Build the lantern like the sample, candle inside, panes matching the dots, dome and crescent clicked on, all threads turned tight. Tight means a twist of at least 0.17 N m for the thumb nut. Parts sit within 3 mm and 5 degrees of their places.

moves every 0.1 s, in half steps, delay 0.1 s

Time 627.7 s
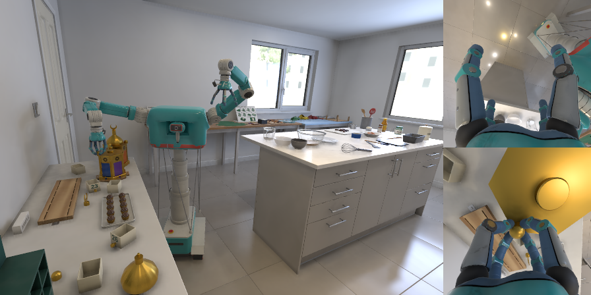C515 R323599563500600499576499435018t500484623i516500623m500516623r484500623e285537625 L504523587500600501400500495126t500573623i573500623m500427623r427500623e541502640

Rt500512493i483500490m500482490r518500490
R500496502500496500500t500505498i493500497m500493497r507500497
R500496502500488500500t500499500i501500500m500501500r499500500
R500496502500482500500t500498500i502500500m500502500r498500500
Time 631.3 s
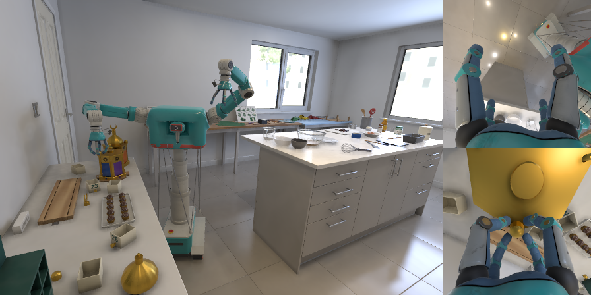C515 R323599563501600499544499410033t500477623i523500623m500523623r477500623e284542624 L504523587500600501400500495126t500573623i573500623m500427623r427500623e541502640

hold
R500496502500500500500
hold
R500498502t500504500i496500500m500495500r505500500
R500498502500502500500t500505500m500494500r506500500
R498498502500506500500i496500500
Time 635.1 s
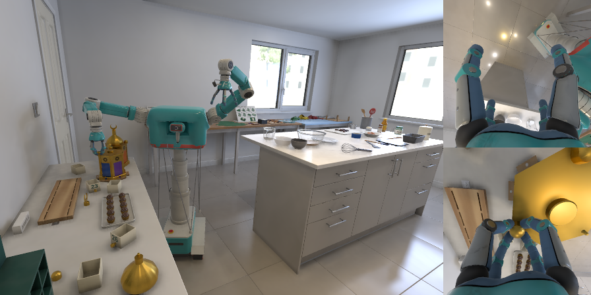C515 R323599563501600499591499458019t500484623i516500623m500517623r484500623e285537625 L504523587500600501400500495126t500573623i573500623m500427623r427500623e541502640

R500498502500562500500i485500492
hold
hold
hold
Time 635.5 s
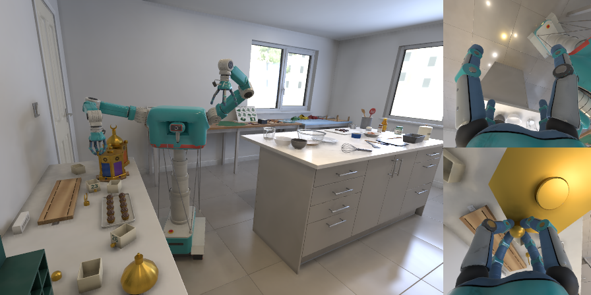C515 R323599563501600499576499435019t500484623i516500623m500516623r484500623e285537625 L504523587500600501400500495126t500573623i573500623m500427623r427500623e541502640

R500498502500498500500t500505497i492500496m500491496r509500496
R500498502500496500500t500501500i499500500m500499500r501500500
R500498502500490500500t500499500i501500500m500501500r499500500e502494500
R500498502500482500500t500497500i503500500m500503500r497500500
R500498502500466500500t500496500i504500500m500503500r497500500
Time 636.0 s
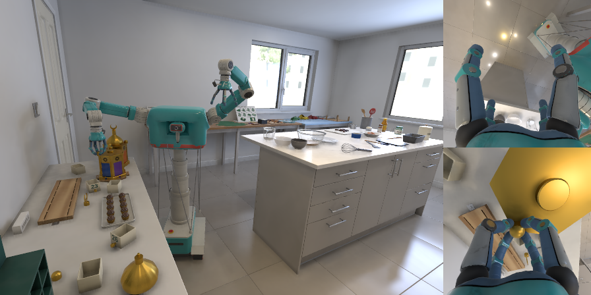C515 R323599563501600499580499439022t500483623i518500623m500518624r482500624e285537625 L504523587500600501400500495126t500573623i573500623m500427623r427500623e541502640

R500498502500448500500t500495500i505500500m500505500r495500500
R500496502500426500500
R500496502500406500500m500503499
R500498500500396500500
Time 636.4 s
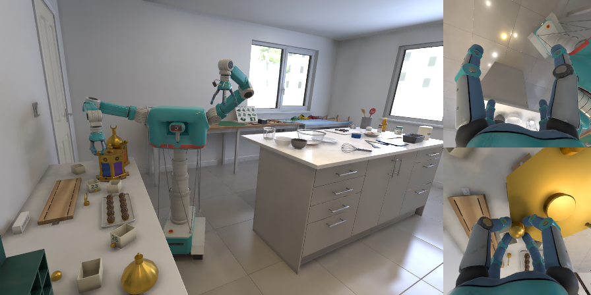C515 R323599563501600500598499482032t500478623i522500623m500523624r477500624e285537625 L504523587500600501400500495126t500573623i573500623m500427623r427500623e541502640

R500498500498394500500
R500496502498396500500e500500500
R500496502500396500500r500500499
R500496502500394500500
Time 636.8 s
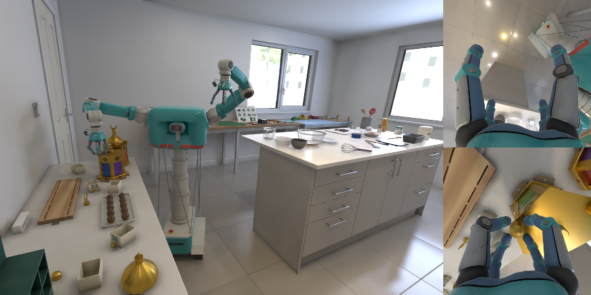C515 R323599563501600499582500557033t500477623i523500623m500523623r477500624e285538625 L504523587500600501400500495126t500573623i573500623m500427623r427500623e541502640

R500498502500394500500
R498498502500396500500
R500496500498396500500e500500500
R500498500498394500500
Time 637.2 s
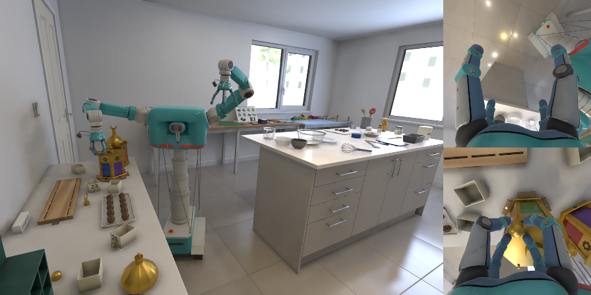C515 R323599563500600500517500599033t500477623i523500623m500524623r477500623e285539625 L504523587500600501400500495126t500573623i573500623m500427623r427500623e541502640

R500498502500394500500
R500498502500394500500
R500496502500394500500e500500500
R500496502500396500500
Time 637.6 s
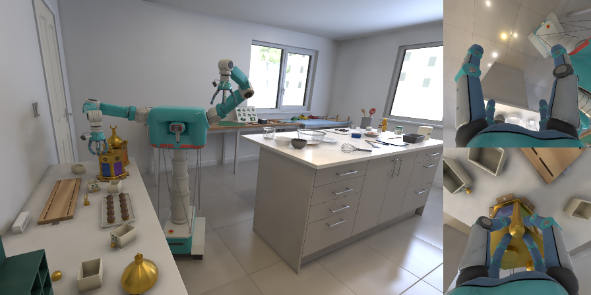C515 R323599563500600499440501580033t500477623i523500623m500524623r477500623e285540625 L504523587500600501400500495126t500573623i573500623m500427623r427500623e541502640

R500496502500396498500
R498498502500394500500
R498498500500394500500
R500498500500396500500e500500500
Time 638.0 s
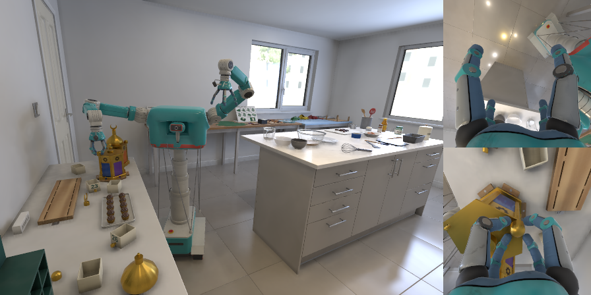C515 R323599563500600499401500513033t500477623i523500623m500524623r477500623e284541625 L504523587500600501400500495126t500573623i573500623m500427623r427500623e541502640

R500496502500396500500
R500496502500394500500
R500498502500394500500
R500498500500396500500
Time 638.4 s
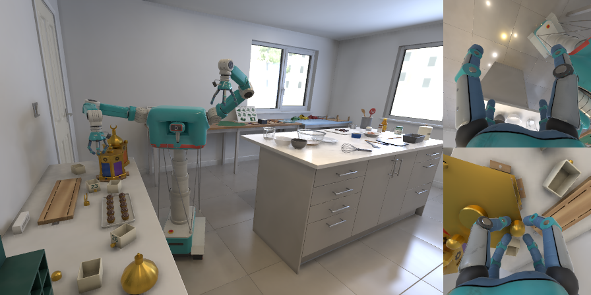C515 R323599563500600500421500438033t500477623i523500623m500524623r477500623e284541624 L504523587500600501400500495126t500573623i573500623m500427623r427500623e541502640

R500498502500396500500e500500500
R500496502500394498500
R500496502500394498500
R498498502500396500500
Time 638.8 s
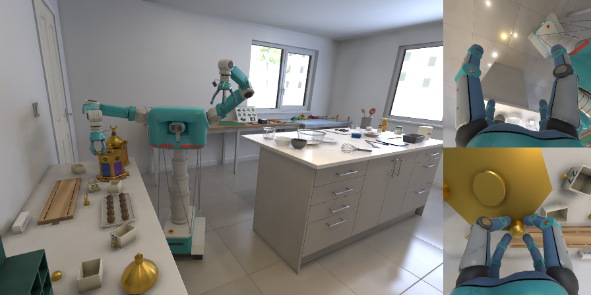C515 R323599563501600500489500401033t500477623i523500623m500524623r477500623e284542625 L504523587500600501400500495126t500573623i573500623m500427623r427500623e541502640

R500498500498402500500
R500498500500438500500
hold
R500496502
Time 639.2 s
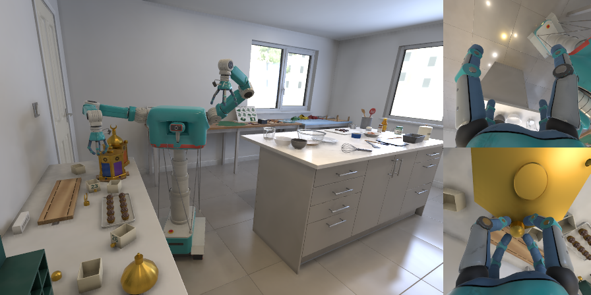C515 R323599563501600500544500410033t500477623i523500623m500524623r477500623e284543624 L504523587500600501400500495126t500573623i573500623m500427623r427500623e541502640

hold
Rt500504500i496500500m500497500r503500500
Rt500505500i495500500m500496500r504500500
R500498500498504500500t500505500i495500500r504500500
R500498500498512500500t500505500i495500500m500496500r504500500
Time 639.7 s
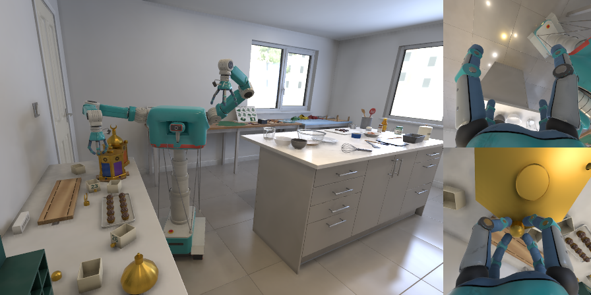C515 R323599563501600500544499410027t500481623i520500623m500521623r479500623e284542624 L504523587500600501400500495126t500573623i573500623m500427623r427500623e541502640

R498496502500518500500t500505500i495500500m500496500r504500500e502492500
R498496502500534500500t500499500i495500500m500496500r504500500
R500498502500552500500i500500499m500500501r505500500
R500498500500574500500t500504498i494500497m500496498r503500498
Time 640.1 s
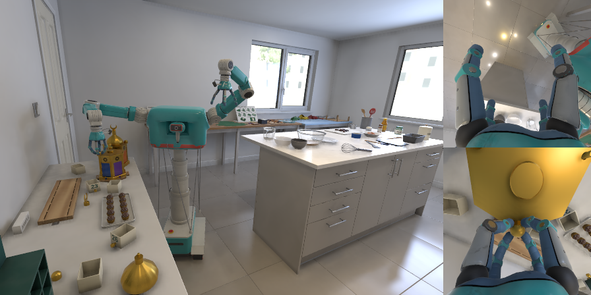C515 R323599563500600499524499403023t500483624i517500624m500519623r482500623e284541625 L504523587500600501400500495126t500573623i573500623m500427623r427500623e541502640

R500498502500594500500t500512496i485500493m500487494r512500494
R500498502500604500500t500516492i478500488m500480489r519500489
R500498500500604500500t500512494i481500491m500484492r516500492
R500496500500604500500i482500491e502492500
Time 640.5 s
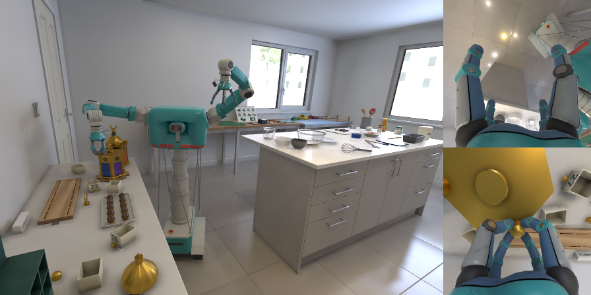C515 R323599563500600499455500411019t500485623i516500623m500517623r484500623e284542624 L504523587500600501400500495126t500573623i573500623m500427623r427500623e541502640

R498496502500606500500
R498496502500606500500t500512494
R498498502500606500500t500513493i480500489m500482491r518500491
R498498502500606500500t500515492i478500487m500480489r520500489
